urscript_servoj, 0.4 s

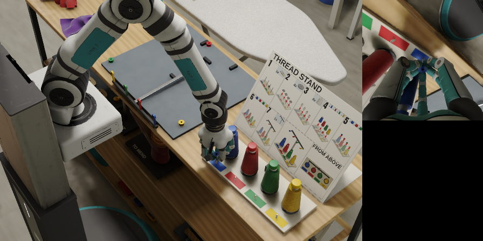R joints 40 29 126 12 21 -125, 401 -266 906, 10 1 -99, 27 96 3, 15, tips 0 -15 146, 15 -5 146, 9 13 146, -10 13 146, -15 -5 146. Torso joints 751. Base. Camera -344 -1069 2259, 41 54 -74, 80 -60 0
servoj([0.7059, 0.5138, 2.1933, 0.2031, 0.3673, -2.1898])
rq_move(231)
set_thumb([0.000, -0.015, 0.146])
set_index([0.015, -0.005, 0.146])
set_middle([0.009, 0.013, 0.146])
set_ring([-0.010, 0.013, 0.146])
set_little([-0.015, -0.005, 0.146])
set_torso([0.751])
set_base([0.000, 0.000, 0.0000])

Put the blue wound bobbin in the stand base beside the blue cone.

servoj([0.7036, 0.5381, 2.1895, 0.2136, 0.3475, -2.1988])
rq_move(255)
set_thumb([0.000, -0.008, 0.142])
set_index([0.004, -0.001, 0.139])
set_middle([0.003, 0.004, 0.140])
set_ring([-0.003, 0.004, 0.140])
set_little([-0.003, -0.003, 0.140])
set_base([0.000, 0.000, -0.0001])
